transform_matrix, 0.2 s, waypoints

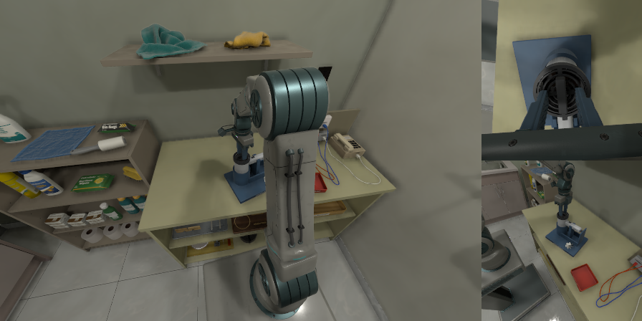R 528 -14 1025, 0 1 -100, 97 24 0, 36. Camera 2 129 1522, 69 -18 -70, -25 -97 0
matrix: -0.236 0.972 0.003 0.528 0.972 0.236 0.006 -0.014 0.006 0.004 -1.000 1.025; gripper: 0.036

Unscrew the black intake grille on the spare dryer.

matrix: -0.287 0.958 0.003 0.528 0.958 0.287 0.006 -0.014 0.005 0.004 -1.000 1.026; gripper: 0.000
